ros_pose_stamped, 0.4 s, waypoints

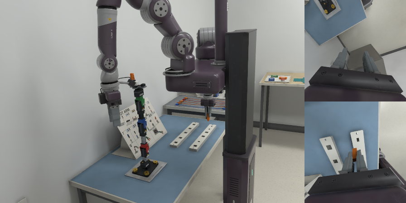R 187 -556 115, 0 0 -100, -100 0 0, 13. L 235 411 427, 0 -1 -100, -78 62 0, 48. Base. Camera -364 1106 762, 50 -82 -29, -86 -50 -8
right_pose: {position: {x: 0.1868, y: -0.5558, z: 0.1151}, orientation: {x: 0.705, y: -0.709, z: 0.001, w: 0.003}}
right_gripper: {position: 0.0133}
left_pose: {position: {x: 0.2345, y: 0.4113, z: 0.4271}, orientation: {x: 0.436, y: -0.900, z: 0.003, w: 0.002}}
left_gripper: {position: 0.0484}
base: {forward: 0.0000, left: 0.0000, turn_left: 0.000}

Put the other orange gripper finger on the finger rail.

right_pose: {position: {x: 0.2325, y: -0.4608, z: 0.2211}, orientation: {x: 0.706, y: -0.709, z: -0.004, w: -0.001}}
right_gripper: {position: 0.0000}
left_pose: {position: {x: 0.2350, y: 0.4119, z: 0.4269}, orientation: {x: 0.436, y: -0.900, z: 0.004, w: 0.002}}
